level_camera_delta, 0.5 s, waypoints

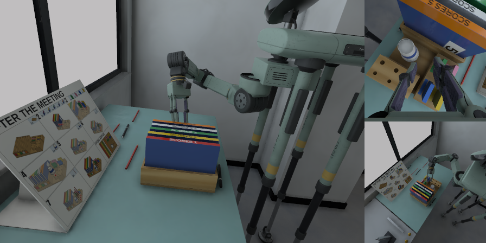R 30 351 797, 15 87 -46, -89 -8 -45, 36. Base. Camera 1269, 4 41 91, 99 -10 0

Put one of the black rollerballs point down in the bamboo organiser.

R440505525491565498486 B500500500
